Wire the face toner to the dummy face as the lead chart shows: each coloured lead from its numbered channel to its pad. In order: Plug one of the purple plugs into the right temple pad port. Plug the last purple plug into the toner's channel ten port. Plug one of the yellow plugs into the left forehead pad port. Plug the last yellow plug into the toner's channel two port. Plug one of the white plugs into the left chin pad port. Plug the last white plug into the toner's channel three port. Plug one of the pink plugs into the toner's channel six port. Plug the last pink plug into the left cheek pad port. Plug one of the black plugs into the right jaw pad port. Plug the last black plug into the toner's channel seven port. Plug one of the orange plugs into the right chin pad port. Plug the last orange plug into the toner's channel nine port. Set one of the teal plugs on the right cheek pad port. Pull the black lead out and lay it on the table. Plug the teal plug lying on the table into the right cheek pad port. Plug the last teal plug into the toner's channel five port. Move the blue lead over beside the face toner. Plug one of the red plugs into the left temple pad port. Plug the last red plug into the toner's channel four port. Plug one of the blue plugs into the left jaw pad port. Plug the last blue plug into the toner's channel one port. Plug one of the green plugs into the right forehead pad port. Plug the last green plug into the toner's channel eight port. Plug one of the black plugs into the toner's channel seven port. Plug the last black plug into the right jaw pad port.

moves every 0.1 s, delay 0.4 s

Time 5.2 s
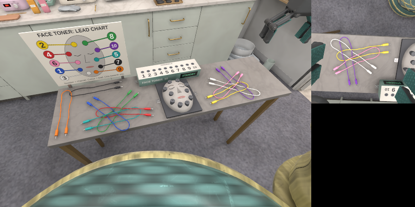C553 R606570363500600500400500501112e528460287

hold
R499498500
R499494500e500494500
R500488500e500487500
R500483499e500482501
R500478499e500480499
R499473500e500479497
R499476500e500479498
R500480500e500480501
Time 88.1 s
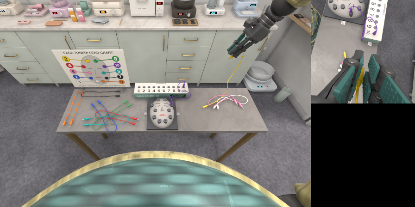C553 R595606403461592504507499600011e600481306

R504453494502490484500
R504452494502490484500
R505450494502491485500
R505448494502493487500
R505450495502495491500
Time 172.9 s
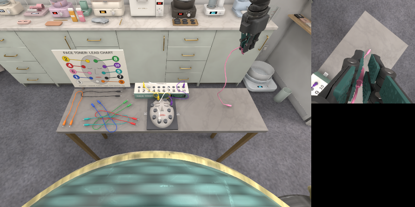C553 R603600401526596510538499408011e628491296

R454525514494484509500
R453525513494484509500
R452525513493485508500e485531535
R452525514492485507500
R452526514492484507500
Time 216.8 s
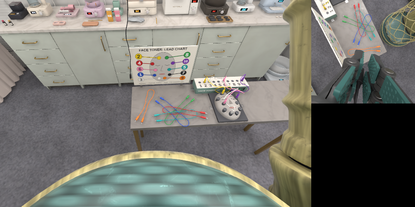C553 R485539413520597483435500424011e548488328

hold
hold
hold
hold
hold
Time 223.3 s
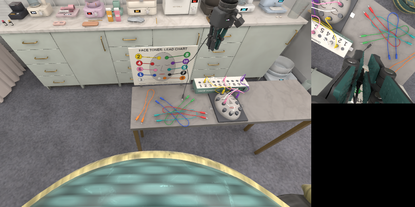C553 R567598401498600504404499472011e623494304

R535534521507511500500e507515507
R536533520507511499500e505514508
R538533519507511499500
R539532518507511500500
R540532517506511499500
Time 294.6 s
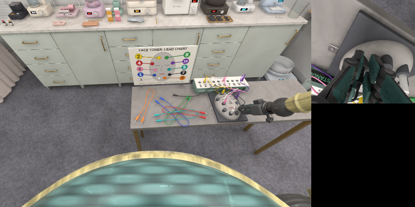C553 R632686370484584552405500470011e657528292

R500500499
R500502499
hold
R500502499499500500510
R500502499499500500509
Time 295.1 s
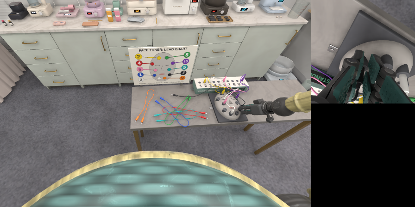C553 R632686370483584551405500470011e658529291

R499502500
hold
R499496500
R500484497
R500469494501499499524
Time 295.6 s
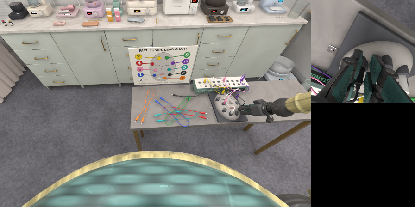C553 R633687370483584552405500470019e659530291

R495460496503495497500
R489459501505491495500
R485467506506488493500
R484477508507485492500
R486484509507484491500
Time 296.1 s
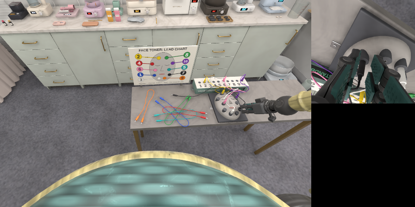C553 R632680369483584552405500469021e657524287

R487487508507485491500
R487489508507485491500
R487490508507485491500e489492508
R487490509507485491500e489493509
R487491509507484491500e489493510
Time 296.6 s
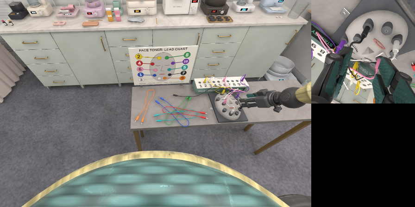C553 R625664372481579558418520447044e650510286

R487492509507484491500
R487493508507485491500
R487493508507486492500
R487493509507485492500
R487494509508485491500
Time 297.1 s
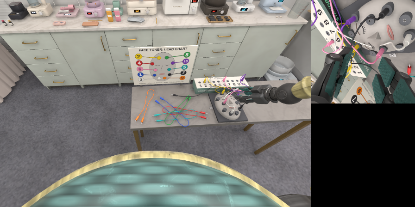C553 R619658377477575562441540430044e644506292

R486494509508485491500
R485494510508485492500
R485494509508485492500
R485495509508485491500e485497515
R485496509509486491500e484497516
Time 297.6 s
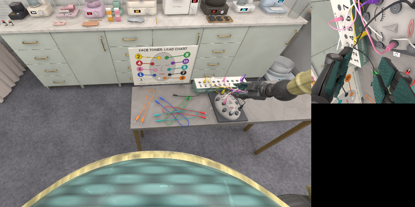C553 R613655382472571564468556424044e639504297

R484496509509486492500e487499513
R484496509509486492500
R483496509509485492500
R483497509509485492500
R483498509509486492500
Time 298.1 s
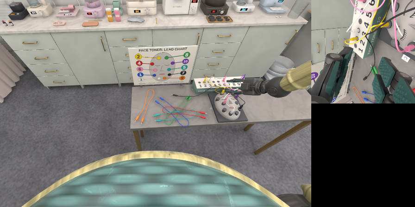C553 R605652387466567566500570429044e632503304

R483498509509486492500
R483498509509485493500
R482498508509485493500e490504512
R482499508510486492500
R482500509510486492500
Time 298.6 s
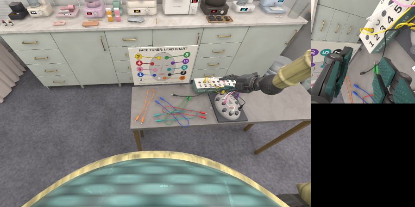C553 R595651392457561566532579448044e625503312

R482500508510486493500
R482500507510486493500
R483502507510486493500
R482502507511486493500e490508513
R481502507511486494500
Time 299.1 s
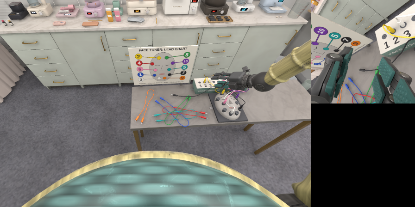C553 R586650398447557563555579474044e620506318

R482503506511486494500
R483504506511486493500
R482505506511486494500
R482505505511486494500
R483506505511486494500
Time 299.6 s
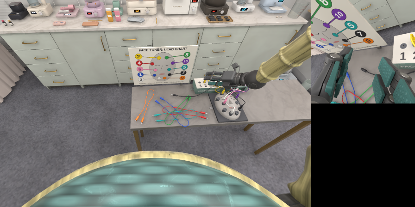C553 R577651401439553559567574503044e616509323

R483507504511486494500e490511513
R483507505512486494500e490511513
R483509504512487495500e492513512
R484509504512487495500
R485510503512486495500
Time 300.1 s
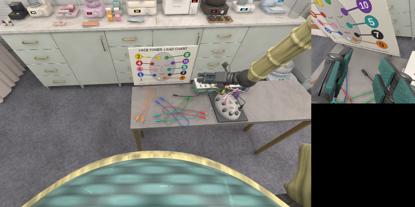C553 R567655405430549551570559539044e611516331

R485510503512486495500
R485512502512487496500
R486512503512487496500
R487513502512486496500
R487514502512486496500
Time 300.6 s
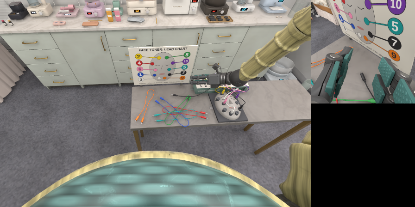C553 R558660407422546543561540568044e607523338

R487517501513487496500e490519512
R486521501513487496500
R485526502512486496500
R485531503511487496500
R487534503508491499500
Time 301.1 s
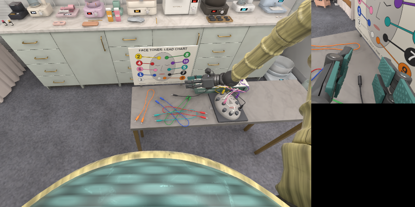C553 R551666409416544533545520587044e605531342

R490531502504496502500e496536511
R495520501501502507500
R499509500500507510500
R499507500500506507500
R497510500500503503500
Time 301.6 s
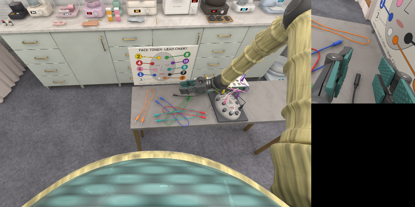C553 R544683410412543521523498597044e599550351

R495507501
R498503500
R501499500
hold
hold
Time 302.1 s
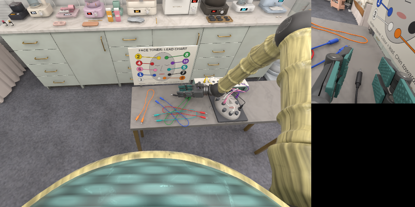C553 R542690411410533527529500596044e603560351

hold
R498500500
R498500500
hold
hold
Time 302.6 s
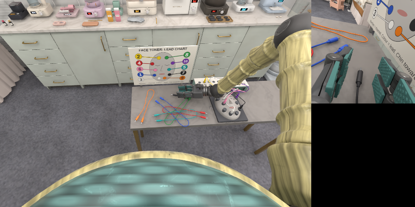C553 R542690411410533528529500596044e604560351

R494507503500500501482
R489513505
R490514505
R494511503
R498506501
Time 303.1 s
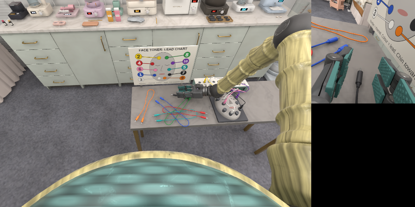C553 R541691412410533528529500596043e603562351

R499503500
hold
R499500500
R499499500500501499485
Re497497501
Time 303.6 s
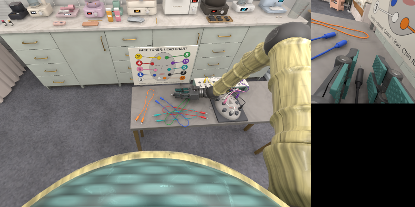C553 R538696413409532527529500596026e601567353

R500499499500500500500
hold
R500501500500500500497
R500503500
R499506500
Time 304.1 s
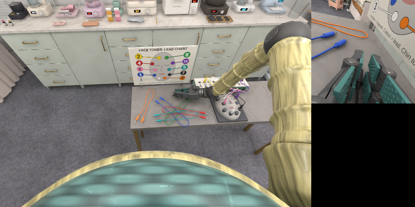C553 R538696413410533528530500595012e600566353

hold
R499505500500500500494
R500503500500500500494
R499503500499500499494
hold
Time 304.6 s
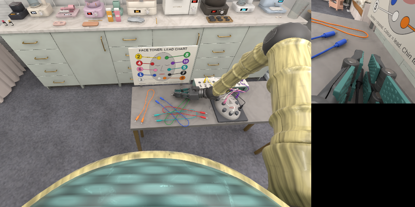C553 R538697414410532528530500595012e600568353

hold
R500503500500500500500
R500500499
R503488499
R507472499500501499500
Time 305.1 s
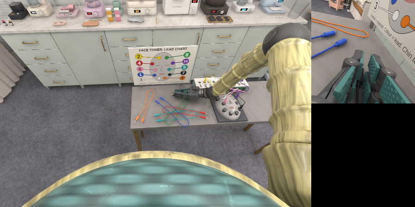C553 R538697414410532528530500596011e600568353

R510457499500505500500e513458489
R512450500500509500500e519454484
R513452501500514500500e525455479
R515456502500517500500
R518460503500518500500
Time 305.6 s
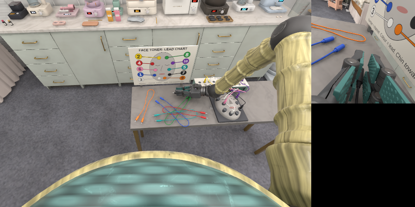C553 R540687413411533532533500594011e604557350

R520461504500518500500e527469473
R521463504500518500500e524471473
R523466504499519499500e520471474
R525469506497518497500e509467478
R524472507495517495500
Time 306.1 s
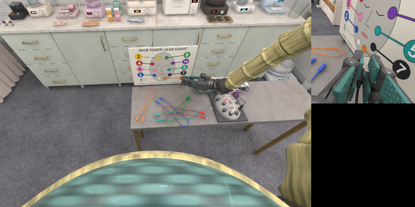C553 R549665414423533555558500581011e616539339

R522477507492515494500
R520480508489514493500
R520483509487512492500
R519486509486511491500
R520488509486511492500
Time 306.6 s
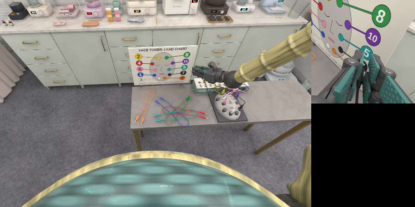C553 R563647417449542575583501556011e622517325

R521488511485510492500
R522489512484508492500
R524491512483507493500
R525492512483505493500
R527494513483502493500
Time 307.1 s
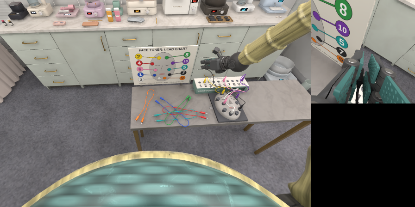C553 R575639421471566569593501538011e609499321

R529496513482501494500e531522497
R530498512482500494500e521522503
R528500511482500494500e511522509
R528502510482500494500
R529504510482500493500
